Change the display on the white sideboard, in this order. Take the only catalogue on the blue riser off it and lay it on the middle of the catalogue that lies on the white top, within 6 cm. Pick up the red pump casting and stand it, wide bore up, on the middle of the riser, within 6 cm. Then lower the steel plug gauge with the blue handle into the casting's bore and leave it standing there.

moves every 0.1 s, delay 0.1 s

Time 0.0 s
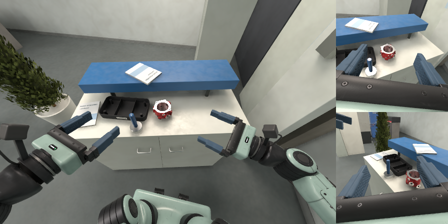C554 R532584298417507555553480582094e591578192 L455572294543529585588505454094e472577185

hold
R500496501e493492500 L500497501
R500489501e482479500 L500489501e496495499
R500481502501500500500e475467500 L500482502501500500500e495491500
R500479502e473465500 L500479502e496490501
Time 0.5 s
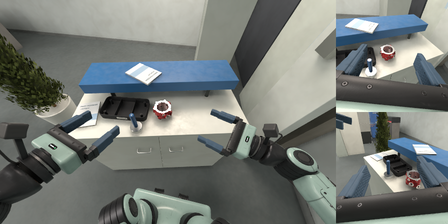C553 R532583299417507555553480582094e588577192 L455571294543529585589505454094e471578186

R500485502500500500500e475471500 L500485502500500500500
R500495500e480482500 L501494500
R500500497499500500500e488492499 L500499497499500500500
Re494498500
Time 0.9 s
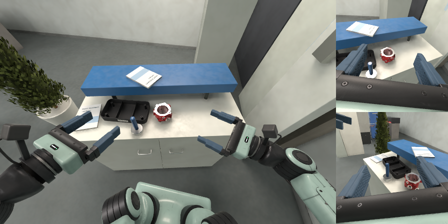C554 R532585298417507555553480582094e580573190 L455573294543529586589505454094e470581185

hold
hold
hold
L501499510501500503500
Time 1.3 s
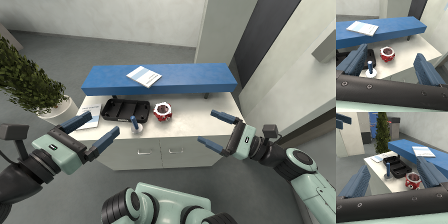C553 R532584298417507555553480582094e578572192 L455572294543529585589505454094e471581186

L502499519502499506500
L504498535504499510500
L506498549505498514500
L508499560506498518500
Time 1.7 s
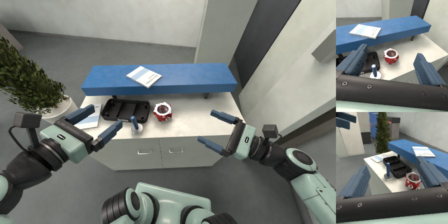C553 R532584299417507555553480582094e578572192 L456571302540530587588513455094e470578189

L508501565507498520497
L508505565508498521500
L508508564509497521500
L508512562509497521500
